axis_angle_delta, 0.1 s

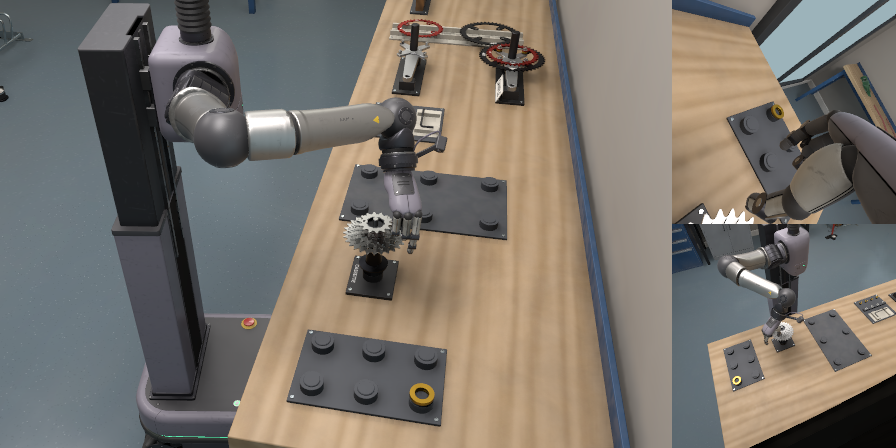R 457 -390 166, -1 0 -100, 13 -99 0, 35, tips 12 6 104, 12 71 105, 5 36 62, -8 34 55. Base. Camera 342 -1313 916, -1 79 -62, 100 1 0

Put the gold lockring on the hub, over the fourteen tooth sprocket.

position: 2.0 -8.2 -2.7; rotation: 0.00 -0.03 1.00 16.5; gripper: 3.2; thumb: 0.0 0.1 0.0; index: 0.0 -0.2 0.0; middle: 0.0 0.0 -0.1; ring: 0.0 0.0 0.0
base: 0.0 0.0 0.0
